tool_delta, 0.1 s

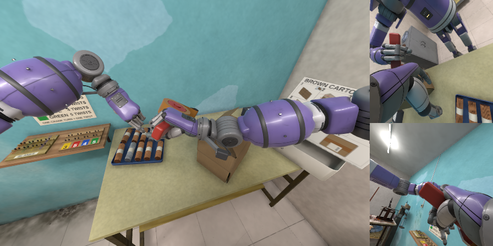R -101 235 253, -86 50 -9, -50 -83 22, 0, tips 12 47 118, 21 26 99, 6 35 74, -9 29 72. L -185 288 370, 10 92 38, -74 -18 64, 42, tips 16 -8 124, 15 -86 125, 6 -44 75, -10 -40 66. Base. Camera 578, 0 60 80, 100 0 0

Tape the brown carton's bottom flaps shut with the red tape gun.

R480545465490498506500t515520491i499494492m500499495r500500496 L502491496502499495501t500500500i500500500m500501499r501500500 B500500500
